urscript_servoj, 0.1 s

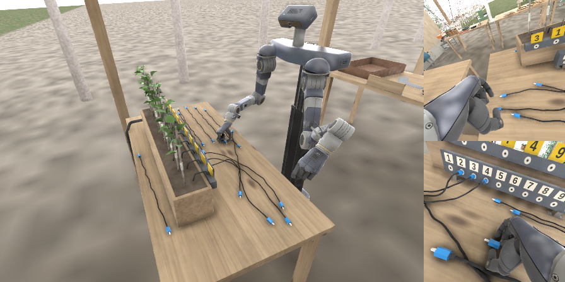R joints -86 -20 64 99 21 -47 30, 442 -96 0, 0 39 -92, 100 1 0, 16, tips 17 25 107, 17 69 108, 6 43 74, -10 40 66, -21 39 60. L joints 56 44 6 84 32 -104 -21, 424 543 219, 10 -28 -95, -94 -34 0, 16, tips 17 -25 107, 17 -68 107, 7 -44 74, -10 -40 66, -21 -39 59. Torso joints 687. Base. Camera 990 1062 854, -30 -78 -55, -92 39 -5
servoj([-1.5055, -0.3464, 1.1132, 1.7223, 0.3728, -0.8193, 0.5158]) # right
rq_move(214) # right
set_thumb([0.017, 0.025, 0.107]) # right
set_index([0.017, 0.069, 0.108]) # right
set_middle([0.006, 0.043, 0.074]) # right
set_ring([-0.010, 0.040, 0.066]) # right
set_little([-0.021, 0.039, 0.060]) # right
servoj([0.9827, 0.7634, 0.1008, 1.4587, 0.5648, -1.8112, -0.3659]) # left
rq_move(213) # left
set_thumb([0.017, -0.025, 0.107]) # left
set_index([0.017, -0.068, 0.107]) # left
set_middle([0.007, -0.044, 0.074]) # left
set_ring([-0.010, -0.040, 0.066]) # left
set_little([-0.021, -0.039, 0.059]) # left
set_torso([0.687])
set_base([0.000, 0.000, 0.0000])

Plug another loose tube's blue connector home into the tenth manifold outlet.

servoj([-1.5046, -0.3470, 1.1093, 1.6982, 0.3759, -0.7941, 0.5099]) # right
rq_move(213) # right
servoj([0.9819, 0.7655, 0.1002, 1.4569, 0.5642, -1.8114, -0.3647]) # left
set_thumb([0.017, -0.026, 0.107]) # left
set_ring([-0.010, -0.041, 0.065]) # left
set_base([0.000, 0.000, -0.0001])
